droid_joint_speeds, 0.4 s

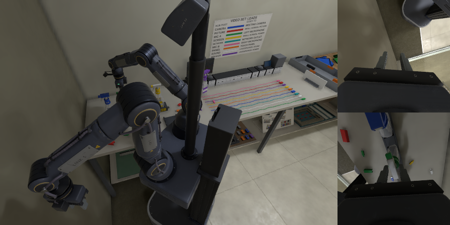R joints -27 52 -43 70 14 66 137, 581 -200 239, 0 0 -100, 56 -83 0, 31. L joints 65 -14 8 114 -10 64 61, 190 469 321, 0 0 -100, -91 -41 0, 36. Torso joints 578. Base. Camera -215 493 970, 38 -62 -69, -87 -49 -3

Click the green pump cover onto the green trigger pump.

[-0.17, -0.21, -0.04, 0.12, -0.10, 0.10, -0.05, 0.62, 0.00, 0.00, 0.00, 0.00, 0.00, 0.00, 0.00, 0.67, 0.000, 0.000, 0.000, 0.000]
